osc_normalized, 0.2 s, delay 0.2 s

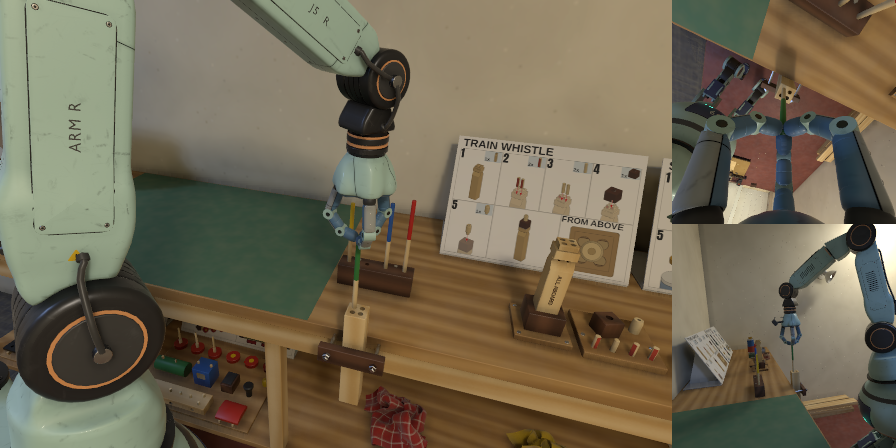R 323 -110 202, 0 0 -100, 20 -98 0, 3, tips 0 -11 132, 8 4 132, -8 4 132. Camera -173 -370 525, 75 47 -46, 54 -84 4

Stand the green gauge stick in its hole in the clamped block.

[0.001, 0.000, -0.045, 0.000, 0.000, 0.000, 0.85, 0.000, 0.000, 0.000, 0.000, 0.000, 0.000, 0.000, 0.000, 0.000]
